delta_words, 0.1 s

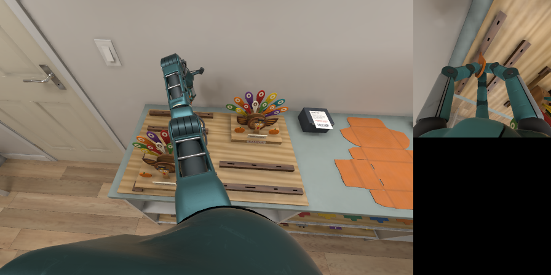R -91 537 631, 10 99 9, -6 10 -99, 4, tips 0 -14 153, 9 5 152, -6 4 153. Base. Head 20 54. Camera 684, 0 80 59, 100 0 0

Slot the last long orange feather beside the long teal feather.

R right 1 up 19 open 22t500531479i464479468m531482469
